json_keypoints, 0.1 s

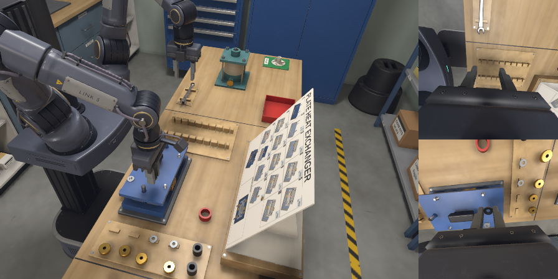R 417 -278 138, 0 -1 -100, 0 -100 1, 21. L 371 155 202, 0 0 -100, 100 0 0, 50. Base. Camera 668 -753 756, -15 72 -67, 97 24 4
{"right": {"points": [417.4, -276.5, 258.4, 417.1, -257.5, 138.2, 417.1, -298.2, 138.6]}, "left": {"points": [370.7, 155.3, 322.0, 405.9, 155.5, 202.1, 336.0, 155.3, 202.0]}, "base": [0.0, 0.0, 0.000]}

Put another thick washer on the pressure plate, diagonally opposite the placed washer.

{"right": {"points": [429.2, -217.8, 258.3, 429.1, -208.5, 138.3, 429.1, -228.5, 138.4]}, "left": {"points": [370.6, 155.0, 322.3, 405.8, 155.2, 202.4, 336.0, 155.0, 202.2]}}
